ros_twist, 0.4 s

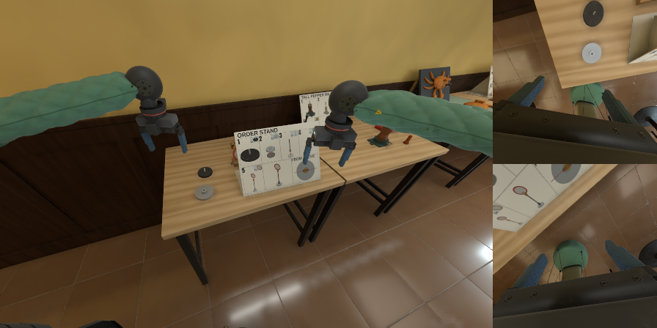R 606 -209 268, 0 0 -100, 0 -100 0, 110. L 597 331 292, 0 0 -100, 0 -100 0, 110. Camera 146 10 619, 76 8 -64, 10 -100 0

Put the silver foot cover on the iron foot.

right_twist: {linear: {x: 0.001, y: -0.001, z: -0.001}, angular: {x: 0.00, y: 0.00, z: 0.00}}
right_gripper: {position: 0.110}
left_twist: {linear: {x: 0.007, y: -0.010, z: -0.032}, angular: {x: 0.00, y: 0.00, z: 0.00}}
left_gripper: {position: 0.110}
